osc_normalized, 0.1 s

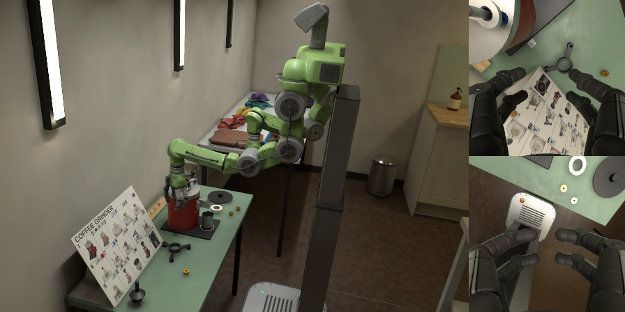R 259 -70 1019, 0 1 -100, 42 -91 0, 20, tips 19 -18 131, 18 18 130, -18 18 130, -18 -18 130. L 524 210 928, 2 3 -100, -78 62 0, 58, tips 18 37 146, 18 -37 146, -18 -36 146, -18 37 146. Base. Camera -53 1595 1811, 21 -89 -40, -96 -26 7

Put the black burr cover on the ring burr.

[0.000, 0.000, 0.000, 0.000, 0.000, 0.000, 0.68, 0.000, 0.000, 0.000, 0.000, 0.000, 0.000, 0.000, 0.000, 0.000, 0.000, 0.000, 0.000, -0.029, 0.074, -0.148, 0.002, -0.002, 0.086, 0.08, 0.000, 0.000, 0.000, 0.000, 0.000, 0.000, 0.000, 0.000, 0.000, 0.000, 0.000, 0.000, 0.000, 0.000, 0.000]
